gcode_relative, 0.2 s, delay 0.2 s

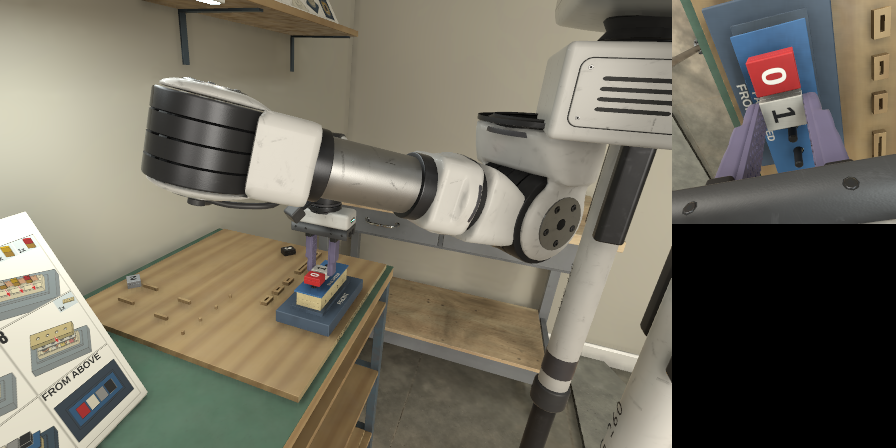R 549 -119 105, 1 0 -100, 100 1 1, 31. Base. Camera 276 495 450, 35 -87 -36, -92 -39 5

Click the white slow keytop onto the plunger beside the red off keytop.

G91 G1 X0.0 Y0.2 Z4.8 A0.0 B0.0 C0.0 S0.0
